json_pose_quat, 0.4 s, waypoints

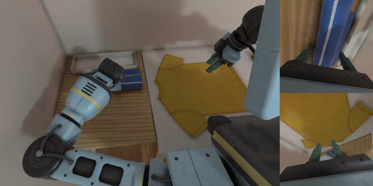R 498 32 174, 18 28 -94, -93 37 -7, 35. L 568 420 40, 50 0 -86, 86 0 50, 86. Base. Camera 68 358 612, 59 -6 -80, -10 -99 0
{"right": {"position": [0.498, 0.032, 0.174], "rotation": [0.157, -0.559, 0.812, 0.063], "gripper": 0.035}, "left": {"position": [0.568, 0.420, 0.040], "rotation": [0.184, 0.681, 0.685, 0.184], "gripper": 0.086}, "base": [0.000, 0.000, 0.000]}

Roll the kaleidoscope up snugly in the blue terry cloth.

{"left": {"position": [0.568, 0.420, 0.038], "gripper": 0.046}}
